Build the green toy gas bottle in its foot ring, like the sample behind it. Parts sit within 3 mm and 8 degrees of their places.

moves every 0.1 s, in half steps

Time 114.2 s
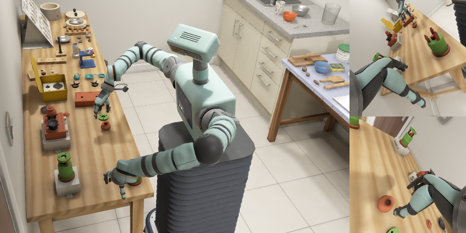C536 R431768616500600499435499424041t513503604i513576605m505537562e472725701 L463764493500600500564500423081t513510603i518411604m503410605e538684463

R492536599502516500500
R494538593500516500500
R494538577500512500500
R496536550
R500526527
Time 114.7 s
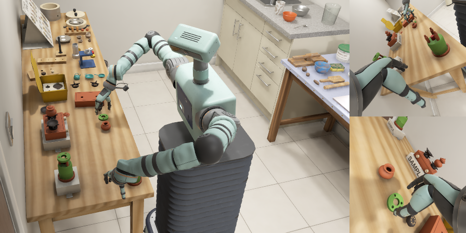C536 R429779635500600499428499430041t513503604i513576605m505537562e486713709 L463764493500600500564500423081t513510603i518411604m503410605e538684463

hold
R502500500
hold
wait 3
R502496499 L502498499
hold
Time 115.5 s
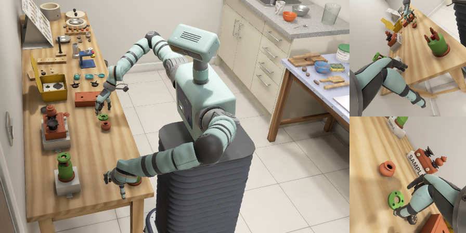C536 R429780636500600500428500430041t513503604i513576605m505537562e486714709 L463764493500600500564500423081t513510603i518411604m503410605e538684463

hold
hold
R502512500
R502528500
R502534500
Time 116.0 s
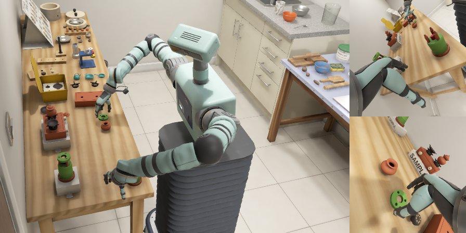C536 R429784636500600499428500430041t513503604i513576605m505537562e486718709 L463765493500600500564500423081t513510603i518411604m503410605e538684463

R502532500
R502518500
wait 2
Rt500503500i500497500
Rt500505500i500495500
Rt500505500i500495500
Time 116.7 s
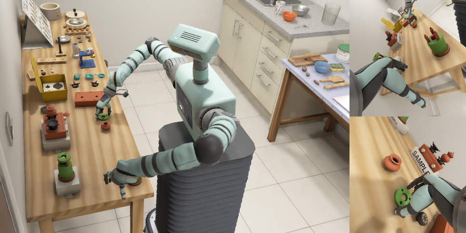C536 R429788636500600500428500430037t513505604i513573605m505537562e486722709 L463765493500600500564500423081t513510603i518411604m503410605e538684463

Rt500504500i500495500
Rt500503500i500495500
Rt500503500i500495500
Rt500499500i500499500
Rt500504500i500496500m500500499
Rt501509500i501492500m500500497
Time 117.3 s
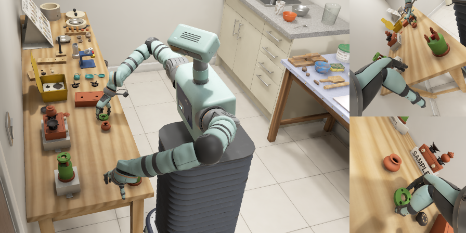C536 R428788636500600500428500430031t513508605i513568605m505537562e486722709 L463765493500600500564500423081t513510603i518411604m503410605e538684463

hold
R504494501t501509499i501491499m500500497
R505478497t500509499m500500497
R505458489
R511444466500498500500m500500497
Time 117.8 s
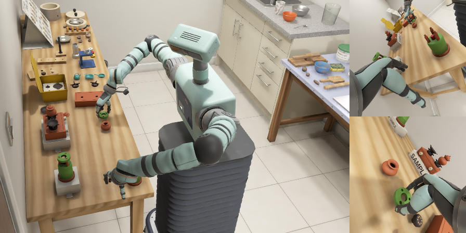C536 R429782634500600500428500430030t513509604i513567605m505537557e486719709 L463765493500600500564500423081t513510603i518411604m503410605e538684463

R518438436500494500500
R523446415500486500500
R526460403500476500500m500500498
R527470398500474500500
R530474396500478500500
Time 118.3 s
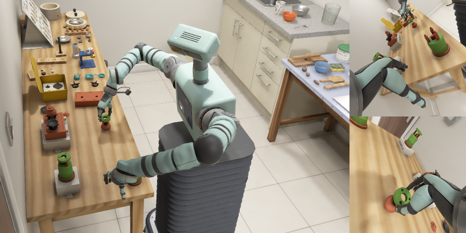C536 R435771609500600500441500419030t513510604i513567605m505537554e473727700 L463765493500600500564500423081t513510603i518411604m503410605e538684463

R532476397500480500500m500501498
R533476397498480500500e432546415
R537476398498480500500
R541478401498482500500
R543478401498482500500
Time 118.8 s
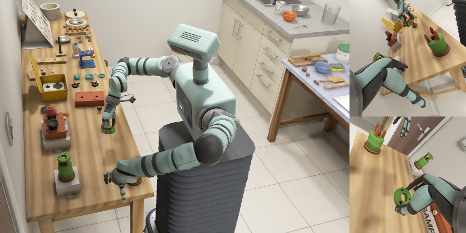C536 R445765581500600500457500410030t513510604i513567605m505538552e454737677 L463765493500600500564500423081t513510603i518411604m503410605e538684463

R546476404500480500500
R550476405500480500500
R554476406498480500500e470504394
R557476409498480500500e479504394
R558476413498480500500
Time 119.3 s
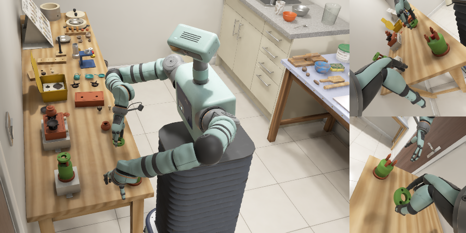C536 R459760555500600501475501403030t513510604i513567605m505538552e444737647 L463765493500600500564500423081t513510603i518411604m503410605e538684463

R560478414498480500500
R560478414498480500500
R559482418498480500500
R553488425498480501500e517504416
R538504445
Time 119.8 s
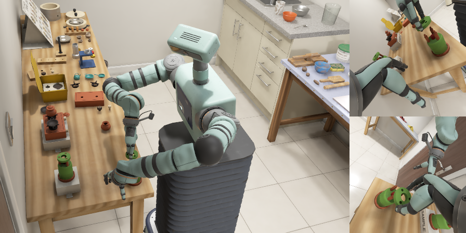C536 R475756532499600501493501400030t513510604i513567605m505538552e445734620 L463765493500600500564500423081t513510603i518411604m503410605e538684463

R522516470498496500500
R511512490
hold
hold
hold
hold
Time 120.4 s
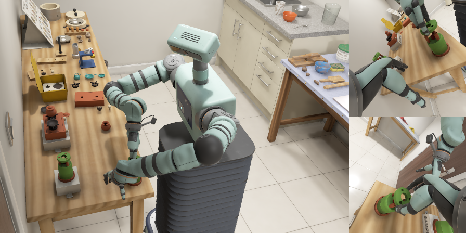C536 R477759529500600500493500400030t513510604i513567605m505538552e447736616 L463765493500600500564500423081t513510603i518411604m503410605e538684463

hold
hold
R499498504
hold
R501496504
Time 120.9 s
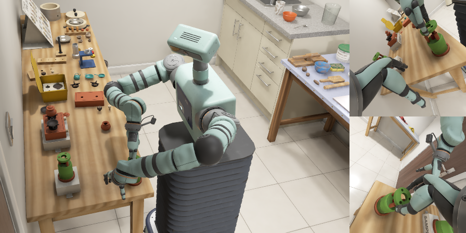C536 R476759529500600500493500400030t513510604i513567605m505538552e446736616 L463765493500600500564500423081t513510603i518411604m503410605e538684463

hold
hold
R500500502
R500502500
R502504500
R501506502
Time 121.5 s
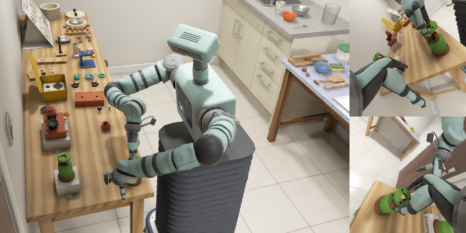C536 R476760529500600500493500400030t513510604i513567605m505538552e447737616 L463765493500600500564500423081t513510603i518411604m503410605e538684463

R501506502
R501504502
hold
hold
hold
R501502504
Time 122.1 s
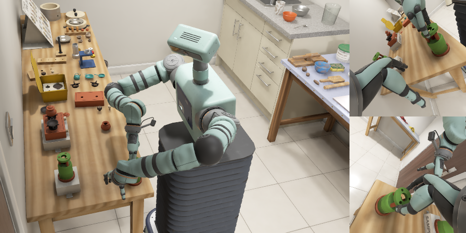C536 R476762529500600500493500400030t513510604i513567605m505538552e447738616 L463765493500600500564500423081t513510603i518411604m503410605e538684463

R501508504t501506500i500494500
R501506502t500502500i500498500
Rt500499500i500501500
Rt500499500i500501500
Rt500498500i500502500
R501496502t500498500i500502500
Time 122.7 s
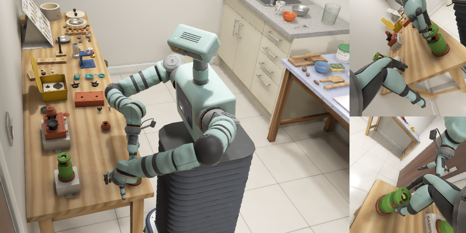C536 R476763529500600500493500400034t513507605i513569606m505538552e447739617 L463765493500600500564500423081t513510603i518411604m503410605e538684463

R501490502t500495500i500505500m500499501 L501494502
R501476504t500497500m500499505 L504482499
R500462510m500498506 L506466493
R492454533t500494500i500507500m500499506 L507446487
R484452556t500489500i500512500m500500505 L508432483
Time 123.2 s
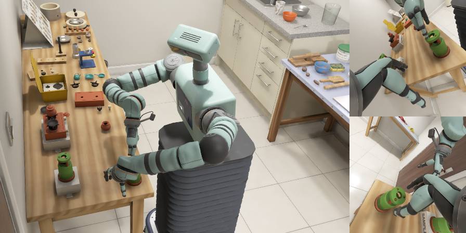C536 R475755534500600500493500400043t513501605i513577606m505536559e445734619 L464756490500600500564500423081t513510603i518411604m503410605e542683463

R479456569t500486498i500514498e481478561 L509428482
R479462571t500491498m500500502e486484565 L508430483
R482472557e489486553 L507444487
R488482540m500500501e493490537 L507462489
R495490521t500499500 L503480495
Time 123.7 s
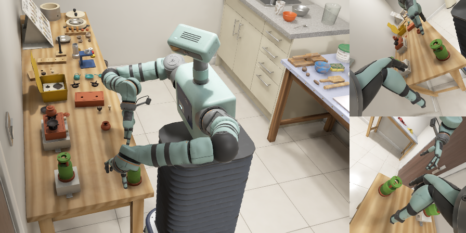C536 R470748548500600500493500400060t512490603i513589604m505536562e441729633 L465742486500600500564500423081t513510603i518411604m503410605e549680462

R500494508
L501496502
hold
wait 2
L501498504
L501498506
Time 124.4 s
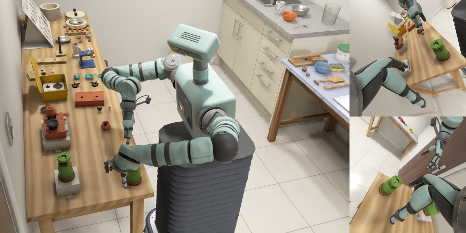C536 R470748548500600500493500400061t512489603i513589604m505536562e441729634 L465742486500600500564500423081t513510603i518411604m503410605e549680462

hold
hold
hold
hold
hold
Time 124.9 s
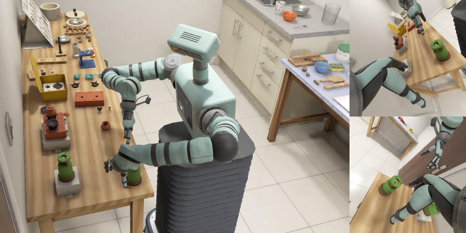C536 R470748548500600500493500400061t512489603i513589604m505536562e441729634 L465742486500600500564500423081t513510603i518411604m503410605e549680462

hold
L501496502
hold
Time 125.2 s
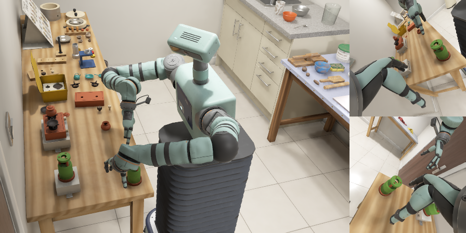C536 R470748548500600500493500400061t512489603i513589604m505536562e441729634 L465742486500600500564500423081t513510603i518411604m503410605e549680462

hold
hold
hold
hold
hold
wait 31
done
